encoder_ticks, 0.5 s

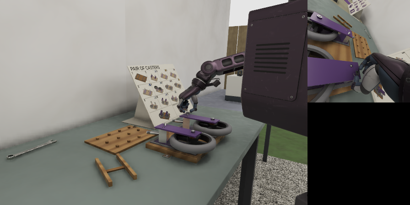R joints 94 38 -110 93 116 -41 -41, 502 -49 80, 0 0 -100, 15 99 -1, 10, tips 14 23 91, 14 56 91, 5 36 62, -8 34 55, -18 33 50. Torso joints 638. Base. Camera -223 436 307, 89 -41 -21, -41 -91 1
3116,2477,798,3105,3373,1576,1583,10,14,23,91,14,56,91,5,36,62,-8,34,55,-18,33,50,638,0,0,2048

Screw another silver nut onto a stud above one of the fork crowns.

3065,2302,847,2787,3571,1143,910,11,14,22,91,14,56,91,5,36,62,-8,34,56,-18,33,49,642,0,0,2048
